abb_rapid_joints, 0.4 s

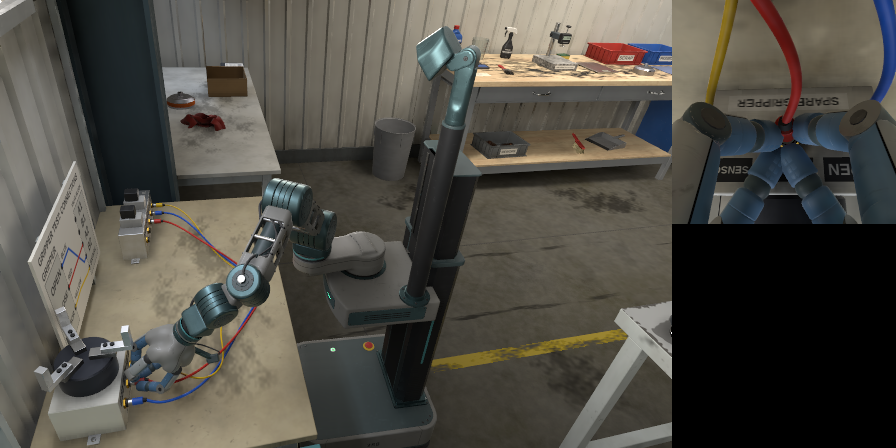R joints -10 -51 37 87 41 25 -12, 654 378 66, 68 0 -73, 52 71 48, 2, tips 0 -14 153, 20 0 157, 0 7 151, -10 0 152. Torso joints 500. Base. Camera 415 1075 928, -20 -80 -56, -98 19 7
MoveAbsJ [-9.7,-51.1,37.2,87.1,41.1,24.6,-12.4], vmax, fine, tool0;
g_MoveTo 2.0;
Set_thumb [0.0,-14.1,153.2];
Set_index [20.2,0.0,156.6];
Set_middle [0.0,7.0,150.8];
Set_ring [-9.8,0.0,151.9];
Set_torso [500.1];
Set_base [0.0,0.0,0.0];

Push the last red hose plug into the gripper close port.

MoveAbsJ [-9.7,-51.4,37.0,87.4,41.2,24.7,-12.2], vmax, fine, tool0;
g_MoveTo 11.7;
Set_thumb [0.0,-20.0,153.6];
Set_index [26.2,0.0,156.3];
Set_middle [0.0,12.6,151.5];
Set_ring [-15.3,0.0,152.5];
Set_base [-0.1,0.0,0.0];
